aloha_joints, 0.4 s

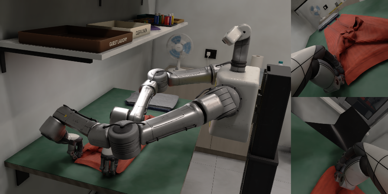R joints 89 -5 -89 76 82 -43 7, 465 355 15, 1 -9 -100, -6 99 -9, 4, tips 18 46 130, 24 64 133, 6 68 134, -11 68 131. L joints 53 59 -49 74 118 -75 -75, 663 340 17, 0 -11 -99, 0 99 -11, 4, tips 18 -46 130, 24 -65 133, 6 -68 134, -11 -68 131. Torso joints 662. Base. Camera -5 1284 720, 33 -88 -33, -93 -37 6
[0.927, 1.027, -0.861, 1.283, 2.053, -1.301, -1.315, 0.04, 0.018, -0.046, 0.130, 0.024, -0.065, 0.133, 0.006, -0.068, 0.134, -0.011, -0.068, 0.131, 1.559, -0.093, -1.545, 1.320, 1.436, -0.742, 0.120, 0.04, 0.018, 0.046, 0.130, 0.024, 0.064, 0.133, 0.006, 0.068, 0.134, -0.011, 0.068, 0.131, 0.662, 0.000, 0.000, 0.000]

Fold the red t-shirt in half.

[0.921, 1.023, -0.856, 1.286, 2.055, -1.294, -1.318, 0.01, 0.017, -0.048, 0.130, 0.024, -0.061, 0.133, 0.006, -0.064, 0.134, -0.011, -0.064, 0.131, 1.559, -0.088, -1.545, 1.323, 1.447, -0.754, 0.114, 0.05, 0.017, 0.044, 0.131, 0.024, 0.062, 0.134, 0.006, 0.066, 0.134, -0.011, 0.064, 0.131, 0.662, 0.000, 0.000, 0.000]
